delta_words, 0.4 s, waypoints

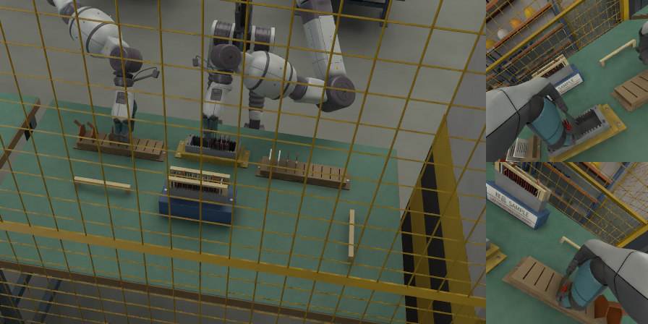R -314 1349 1434, 0 100 -1, -16 -1 -99, 29, tips 22 24 153, 22 92 155, 9 55 93. L -32 1303 1421, -1 100 0, 14 0 99, 29, tips 22 -24 153, 22 -91 154, 9 -55 80. Base. Camera 1420, 4 71 70, 100 -6 0

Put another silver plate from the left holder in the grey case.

R close 15t500506499i500494499m500500494 L down 19 close 15t501494499i501506499m500500500 B500500500
